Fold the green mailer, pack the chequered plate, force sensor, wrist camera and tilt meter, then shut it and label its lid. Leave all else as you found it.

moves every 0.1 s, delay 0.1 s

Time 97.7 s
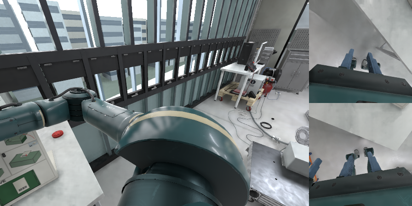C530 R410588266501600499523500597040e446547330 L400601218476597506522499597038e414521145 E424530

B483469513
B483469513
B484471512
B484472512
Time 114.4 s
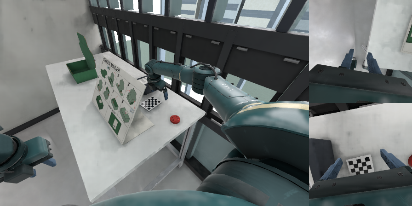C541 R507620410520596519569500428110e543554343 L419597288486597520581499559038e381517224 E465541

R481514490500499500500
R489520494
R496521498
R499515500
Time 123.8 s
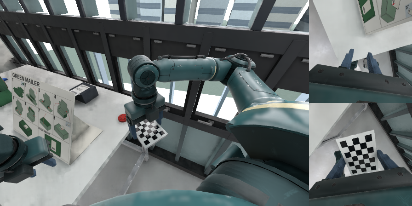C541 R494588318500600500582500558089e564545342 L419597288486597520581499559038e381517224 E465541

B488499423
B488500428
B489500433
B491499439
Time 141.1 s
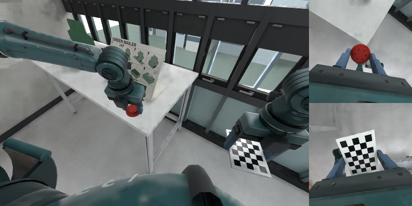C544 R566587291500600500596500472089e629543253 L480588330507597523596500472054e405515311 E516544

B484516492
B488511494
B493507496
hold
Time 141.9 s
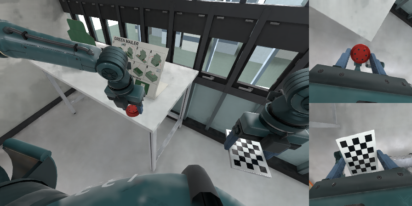C544 R565587291500600500596500472089e628543251 L479588330506597523596500472054e404515310 E516544

B501506499
B502507499
B502508499
B503510499
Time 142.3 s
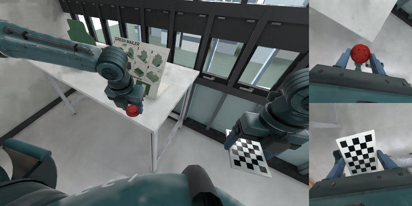C544 R566587291500600500596500472089e628543251 L480588330507597523596500472054e404515310 E516544

B503511499
B504512499
B504513498
B505514498
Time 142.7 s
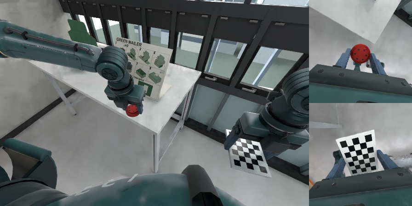C544 R566587291500600500596500472089e628543251 L479588330507597523596500472054e404515310 E516544

B505516498
B505517498
B505518497
B506519497
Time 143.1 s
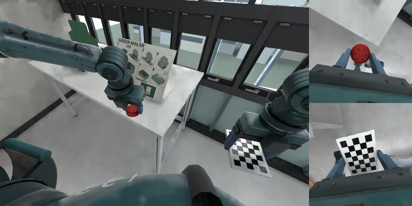C544 R566587291500600500596500472089e629543251 L480588330507597523596500472054e405515310 E516544

B507520497
B507521498
B507523497
B507524497
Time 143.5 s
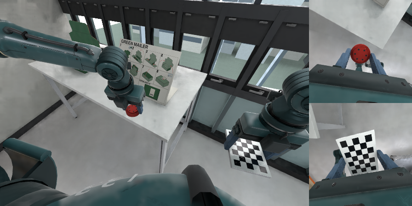C544 R566587291500600500596500472089e629543250 L479588330506597523596500472054e405515310 E516544

B508525497
B508525497
B509527496
B509528496
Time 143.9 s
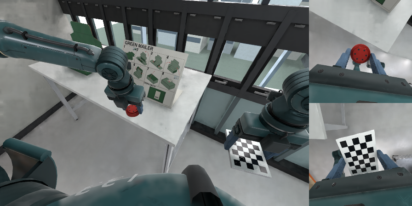C544 R566587291500600500596500472089e629543250 L479588330506597523596500472054e405515309 E516544

B509529496
B509530496
B510531496
B510531496
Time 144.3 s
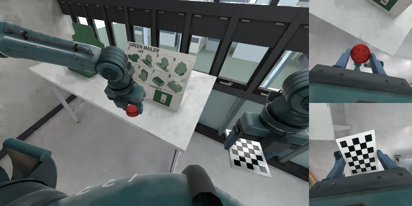C544 R566587291500600500596500472089e629543250 L479588330506597523596500472054e405515309 E516544

B510532496
B510533496
B511534496
B511534496
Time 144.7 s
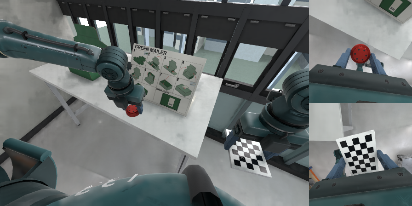C544 R566587291500600500596500472089e629543250 L480588330507597523596500472054e405515309 E516544

B511536495
B511536495
B512537495
B512537495
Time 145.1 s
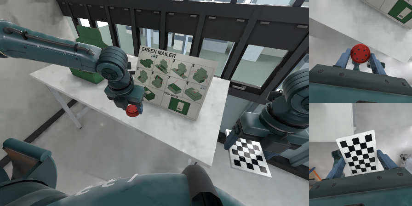C544 R566587291500600500596500472089e629543250 L480588330507597523596500472054e405515309 E516544

B512538495
B512538495
B512539495
B513539495
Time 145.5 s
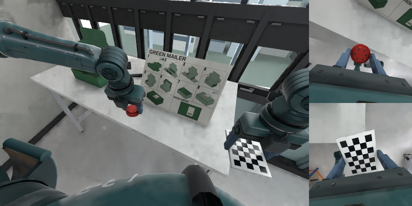C544 R566587291500600500596500472089e629543250 L480588330507597523596500472054e405515309 E516544

B513540495
B513541495
B513541495
B513541495
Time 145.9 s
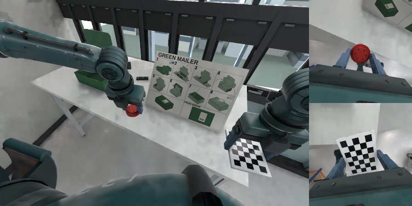C544 R566587291500600500596500472089e630543250 L480588330507597523596500472054e406515309 E516544

B513541494
B513541494
B513542495
B513542495
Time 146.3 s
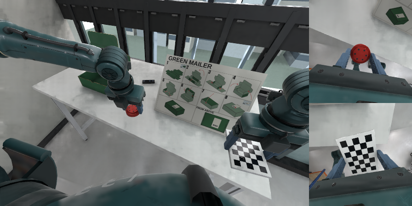C544 R566587291500600500596500472089e630543250 L479588330507597523596500472054e405515309 E516544

B513542495
B513541494
B514542494
B514542494
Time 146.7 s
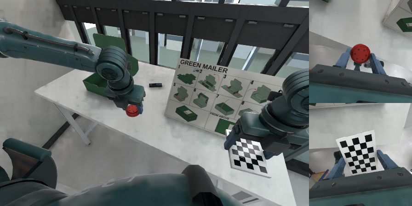C544 R566587291500600500596500472089e630543250 L480588330507597523596500472054e405515309 E516544

B513542495
B513542495
B513542495
B513542494
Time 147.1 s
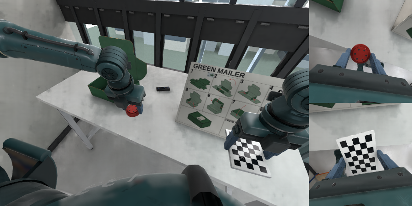C544 R566587291500600500596500472089e630543250 L479588330507597523596500472054e405515309 E516544

B513542494
B513541495
B514541495
B513540495
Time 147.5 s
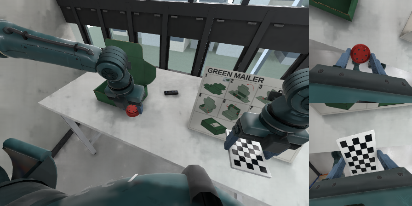C544 R566587291500600500596500472089e630543250 L480588330507597523596500472054e406515309 E516544

B513540495
B512540495
B513540495
B513540495
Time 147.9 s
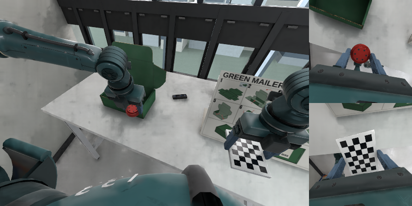C544 R566587291500600500596500472089e629543250 L479588330507597523596500472054e405515309 E516544

B512539495
B512538495
B512537495
B512537495
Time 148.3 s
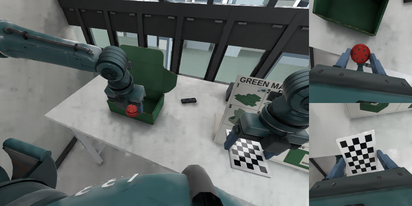C544 R566587291500600500596500472089e629543250 L480588330507597523596500472054e405515309 E516544

B511536495
B511536495
B511535495
B511534496
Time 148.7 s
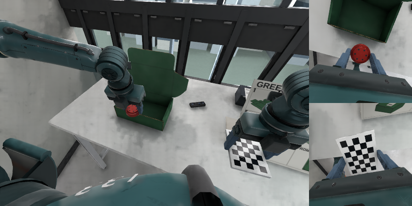C544 R566587291500600500596500472089e629543250 L479588330507597523596500472054e405515309 E516544

B511534496
B510533496
B510532496
B510531496
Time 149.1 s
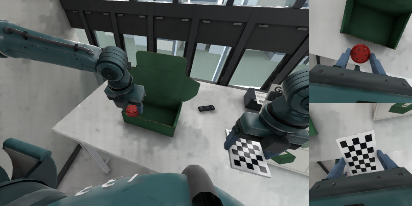C544 R566587291500600500596500472089e629543250 L480588330507597523596500472054e405515309 E516544

B510530496
B509529496
B509528496
B509527496
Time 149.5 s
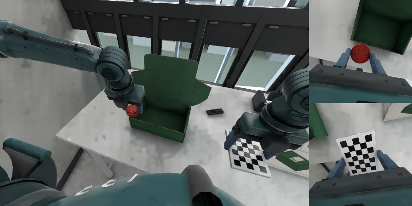C544 R566587291500600500596500472089e629543250 L480588330507597523596500472054e405515309 E516544

B508527496
B508525497
B508524497
B507523497
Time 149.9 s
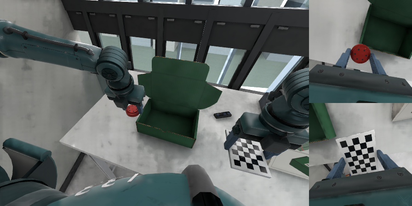C544 R566587291500600500596500472089e629543250 L480588330507597523596500472054e405515310 E516544

B507522497
B507521498
B506520498
B505519497
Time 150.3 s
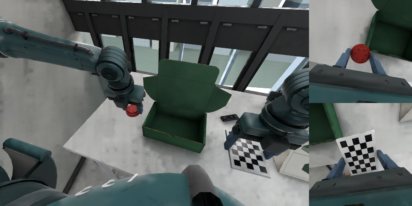C544 R566587291500600500596500472089e629543251 L479588330507597523596500472054e405515310 E516544

B505517497
B505516498
B505515498
B505514498
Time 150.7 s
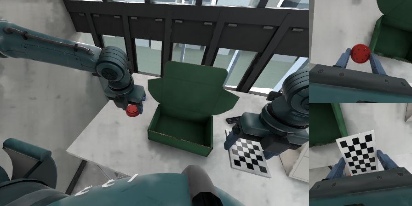C544 R566587291500600500596500472089e628543251 L479588330507597523596500472054e404515310 E516544

B504513498
B504511499
B503510499
B503509499
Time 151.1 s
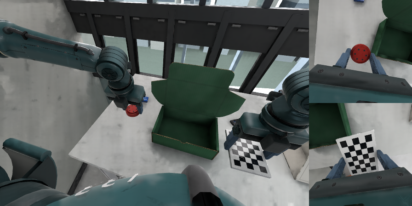C544 R566587291500600500596500472089e628543251 L480588330507597523596500472054e404515310 E516544

B502508499
B502506499
B501505499
B501504500
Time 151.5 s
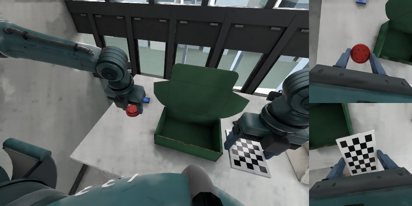C544 R566587291500600500596500472089e628543251 L480588330507597523596500472054e404515310 E516544

hold
hold
hold
E495501
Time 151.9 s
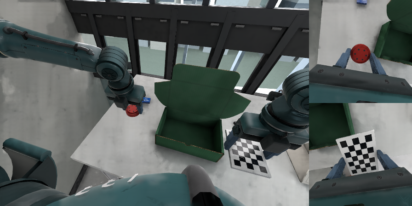C544 R566587291500600500596500472089e628543251 L479588330507597523596500472054e404515310 E516544

E476506
E449514
E426520
E422521
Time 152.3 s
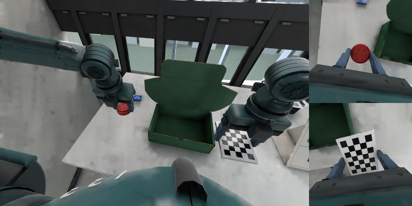C546 R558586299500600500599500484089e624543267 L467587327504597524599500484054e395514298 E509546

E441516
hold
hold
hold
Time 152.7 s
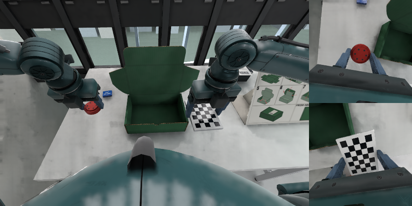C550 R540585311500600500600500508089e612541296 L445586317498597524600500509054e381513272 E496550

hold
hold
hold
R488506512
R475513524500501500500
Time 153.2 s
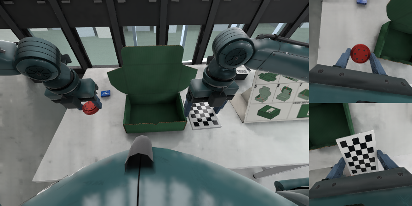C550 R539585312500600500600500509089e611541297 L444586317498597524600500509054e381513271 E495550

R468517531
R467517532500501500500
R467517532501501501500
R466518533501501501500
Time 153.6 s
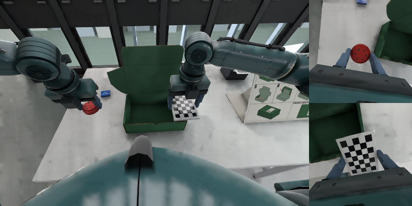C550 R525592325501600499600499508089e599545307 L444586317498597524600500509054e381513271 E495550

R468517531
R472514527501501500500
R483508516
R494502505
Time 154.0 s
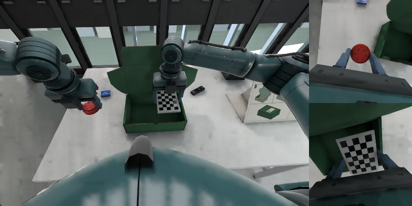C550 R513599337500600500600500506089e585549313 L444586317498597524600500509054e381513271 E495550

hold
hold
R499512499
R499525498e501509498
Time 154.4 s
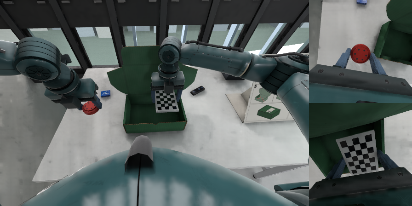C550 R512599338500600501600500506089e583549314 L444586317498597524600500509054e381513271 E495550

R499532498e499512498
R500531500e500514497
R500532500e499515497
R500530500e498513497
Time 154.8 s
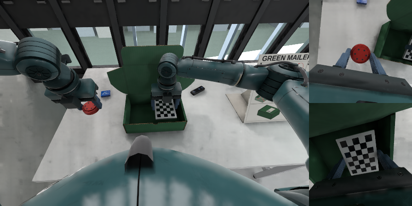C550 R512613337500600500600500506089e583554313 L444586317498597524600500509054e381513271 E495550

R500525500e499511497
R499519499500500501500e499508498
R500516499
R500513500500500500509
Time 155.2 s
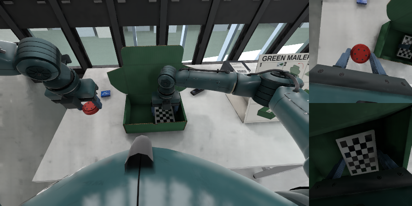C550 R512623337500600500600500506089e582559312 L444586317498597524600500509054e381513271 E495550

R500507500
R499502500500500500514
R500500500500500500507
R500500500
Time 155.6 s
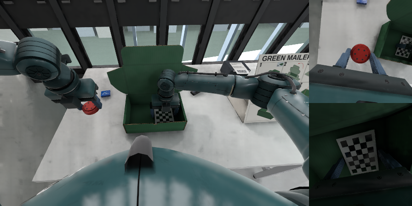C550 R512626337500600500600500506102e581561312 L444586317498597524600500509054e381513271 E495550

hold
hold
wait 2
R500481500
R500462500
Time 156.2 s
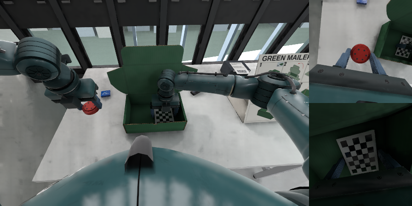C550 R512626337500600500600500506097e581561311 L444586317498597524600500509054e381513271 E495550

R501450501
R501449500
R501447501502502501500
R500447502504504502495e504473503
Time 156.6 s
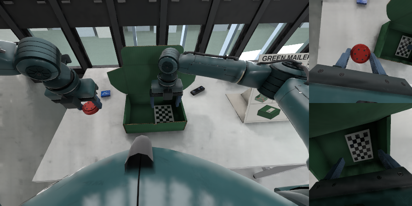C550 R512604337500600501600500506097e583553313 L444586317498597524600500509054e381513271 E495550

R501446503505507503500
R501446503506508503495
R501447503506509503500
R501446503505510503497
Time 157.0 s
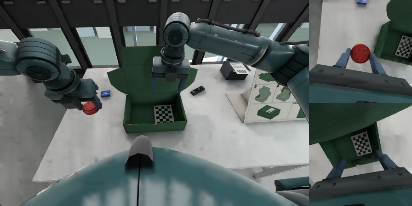C550 R512581338496599510600505496088e585542314 L444586317498597524600500509054e381513271 E495550

R502447503504510503500
R504448505504509503495e500468498
R510450510504510503500e507461493
R518455516504512502496e512463489 L503500501
